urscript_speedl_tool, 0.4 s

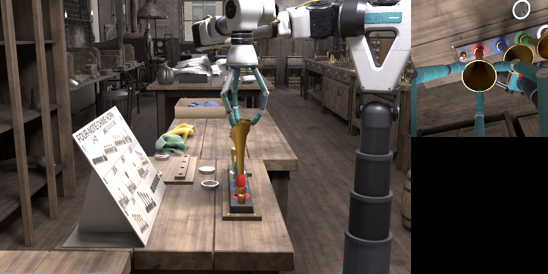R 96 224 1208, 0 100 0, 73 0 69, 49, tips 0 -31 198, 26 15 199, -27 16 199. Base. Camera 471, 0 22 98, 100 1 0

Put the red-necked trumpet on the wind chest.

speedl(in_tool([-0.001, 0.001, 0.001, 0.00, -0.01, 2.18]), a=5)
rq_move(205)
set_thumb([0.000, 0.000, 0.000])
set_index([0.000, 0.000, 0.000])
set_middle([0.000, 0.000, 0.000])
set_base([0.000, 0.000, 0.000])
